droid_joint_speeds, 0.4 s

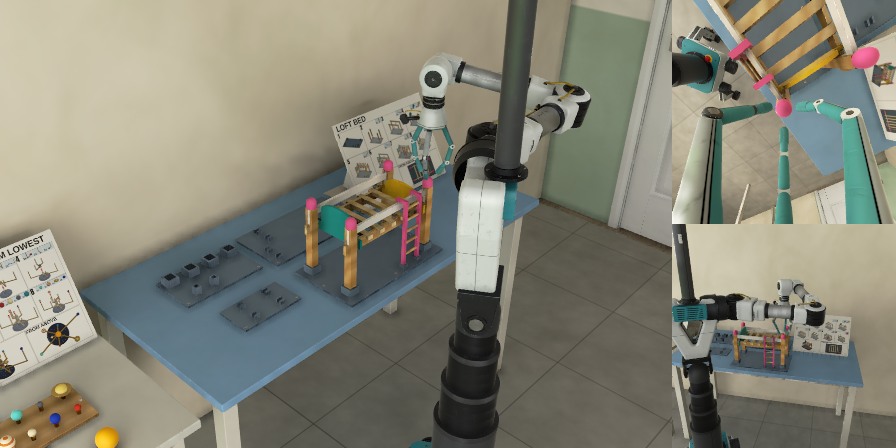R joints 96 123 -83 120 -87 100 -89, 199 -529 260, 1 0 -100, -6 -100 0, 41, tips 0 -27 199, 23 14 199, -24 14 199. Torso joints 380. Base. Camera -35 1464 1296, 21 -83 -52, -97 -25 0

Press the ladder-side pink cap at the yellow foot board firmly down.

[0.00, 0.00, 0.00, 0.00, 0.00, 0.00, 0.00, 0.91, 0.000, 0.032, 0.003, -0.030, -0.018, 0.003, 0.030, -0.018, 0.003, 0.000, 0.000, 0.000, 0.000]
